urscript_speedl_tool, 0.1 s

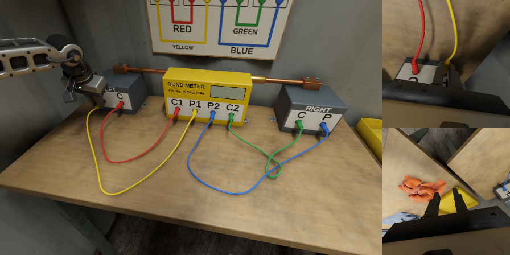R 466 212 42, 26 93 27, -72 0 69, 32. L -321 337 517, -6 94 32, -98 -13 18, 13. Base. Head 18 41. Camera 396, 0 65 76, 100 0 0

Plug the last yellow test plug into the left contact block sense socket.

speedl(in_tool([0.000, 0.000, 0.000, 0.00, 0.00, 0.00]), a=5) # right
rq_move(182) # right
speedl(in_tool([-0.060, 0.001, 0.025, 0.00, 0.00, 0.00]), a=5) # left
rq_move(255) # left
set_base([-0.003, -0.001, 0.01])
set_head([0.00, 0.00])
